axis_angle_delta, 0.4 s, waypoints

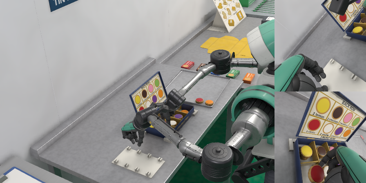R 488 109 66, 0 0 -100, 77 -64 0, 25, tips 15 19 124, 15 75 125, 6 45 66, -10 41 59, -22 41 53. L 486 359 130, 0 -1 -100, -93 36 -1, 14, tips 15 -32 124, 23 -62 126, 7 -61 125, -10 -40 66, -21 -39 59. Base. Camera -230 1365 1089, 49 -71 -50, -84 -53 -7

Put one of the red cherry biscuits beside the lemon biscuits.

right position: -0.1 -0.3 -3.4; gripper: 1.0; thumb: 0.1 0.2 0.0; index: 0.0 -0.3 0.0; middle: 0.0 0.0 0.0; ring: 0.0 0.0 0.0; little: 0.1 -0.1 0.1
left position: -0.1 0.0 0.0; gripper: 1.5; thumb: 0.0 0.0 0.0; index: 0.0 0.0 0.0; middle: 0.0 0.0 0.0; ring: 0.0 0.0 0.0; little: 0.0 0.0 0.0
base: 0.0 0.0 0.0
